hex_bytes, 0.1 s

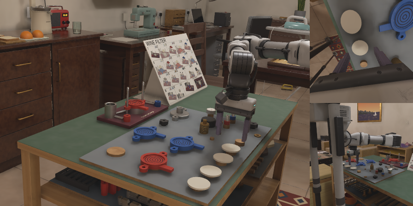R 262 425 1054, 0 100 1, -86 -1 51, 72. Base. Camera 497, 2 31 95, 100 -6 0

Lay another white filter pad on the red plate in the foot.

7F57F3828800800800581800800800
